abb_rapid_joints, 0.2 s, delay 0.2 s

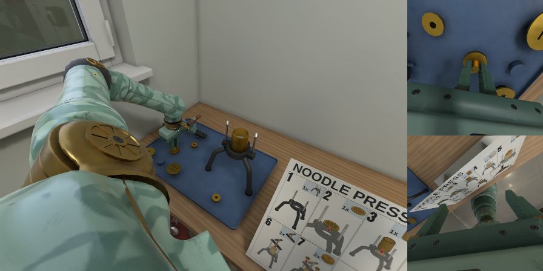R joints 121 8 -100 79 -98 109 -146, 457 2 1227, 0 0 -100, 0 -100 0, 110. L joints 52 91 -87 81 107 -62 -59, 270 653 892, -4 10 -99, -93 -38 0, 15. Torso joints 408. Base. Camera 86 74 1454, 38 66 -64, 87 -50 0
T_ROB_R: MoveAbsJ [121.0,8.1,-100.2,79.3,-97.6,108.7,-146.3], vmax, fine, tool0;
T_ROB_R: g_MoveTo 110.0;
T_ROB_L: MoveAbsJ [51.6,91.5,-86.6,81.4,107.5,-62.0,-59.5], vmax, fine, tool0;
T_ROB_L: g_MoveTo 15.2;
Set_torso [407.9];
Set_base [0.0,0.0,0.0];

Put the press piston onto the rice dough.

T_ROB_R: MoveAbsJ [121.0,8.2,-100.2,79.3,-97.6,108.7,-146.3], vmax, fine, tool0;
T_ROB_L: MoveAbsJ [54.0,96.7,-81.7,88.0,109.2,-70.8,-55.1], vmax, fine, tool0;
T_ROB_L: g_MoveTo 0.0;
Set_base [0.0,0.1,0.0];
